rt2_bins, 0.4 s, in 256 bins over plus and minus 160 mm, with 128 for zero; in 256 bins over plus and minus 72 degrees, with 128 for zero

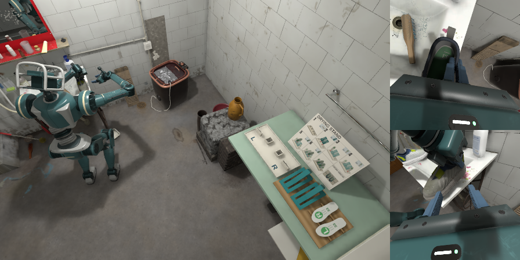R 519 -105 827, 27 87 -41, 96 -29 1, 62. L 588 30 802, 47 23 -85, 47 -88 2, 5. Base. Camera -1101 -902 2292, 56 -4 -83, -8 -100 0

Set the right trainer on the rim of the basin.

0 128 128 128 128 128 128 111 147 143 112 128 129 129 254 128 128 128
